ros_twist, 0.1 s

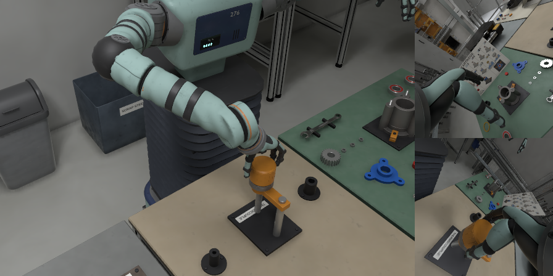R 547 -175 181, 0 0 -100, -5 100 0, 66, tips 13 -1 105, 18 77 106, 3 79 105. L 372 388 351, 0 0 -100, -100 0 0, 81, tips 13 10 103, 18 -89 104, 3 -90 105. Base. Camera 1123 -684 925, -64 40 -66, 53 85 1

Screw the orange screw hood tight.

right_twist: {linear: {x: 0.008, y: -0.004, z: 0.000}, angular: {x: 0.02, y: 0.00, z: 2.11}}
right_gripper: {position: 0.065}
right_thumb: {thumb_x: 0.000, thumb_y: 0.000, thumb_z: 0.000}
right_index: {index_x: 0.000, index_y: 0.000, index_z: 0.000}
right_middle: {middle_x: 0.000, middle_y: 0.000, middle_z: 0.000}
left_twist: {linear: {x: 0.000, y: 0.000, z: 0.000}, angular: {x: 0.00, y: 0.00, z: 0.00}}
left_gripper: {position: 0.081}
left_thumb: {thumb_x: 0.000, thumb_y: 0.000, thumb_z: 0.000}
left_index: {index_x: 0.000, index_y: 0.000, index_z: 0.000}
left_middle: {middle_x: 0.000, middle_y: 0.000, middle_z: 0.000}
cmd_vel: {linear: {x: 0.000, y: 0.000}, angular: {z: 0.00}}
